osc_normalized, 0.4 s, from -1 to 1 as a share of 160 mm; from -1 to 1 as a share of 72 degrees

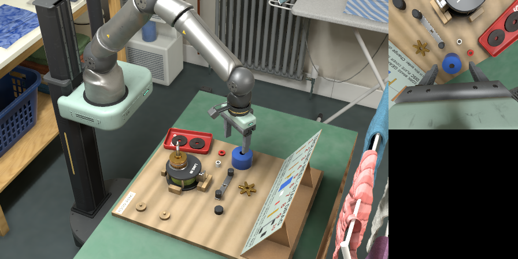R 601 -134 117, -1 -1 -100, -86 52 0, 77. Camera 992 -1269 1190, -32 69 -65, 91 42 -1

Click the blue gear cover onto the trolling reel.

[0.091, 0.079, -0.157, 0.000, 0.000, 0.000, -0.40]
